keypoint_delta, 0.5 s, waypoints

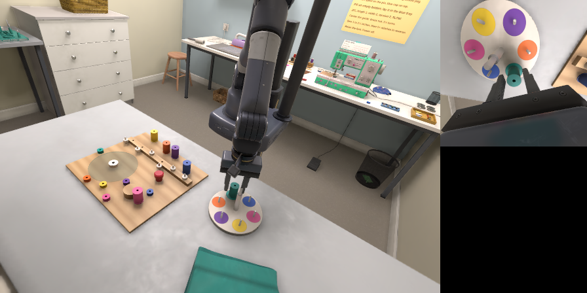R 116 501 487, 0 100 1, -100 0 9, 40. Base. Camera 546, 8 58 81, 99 -14 0

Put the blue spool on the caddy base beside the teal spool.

R501483500499500499499500499 B500500500
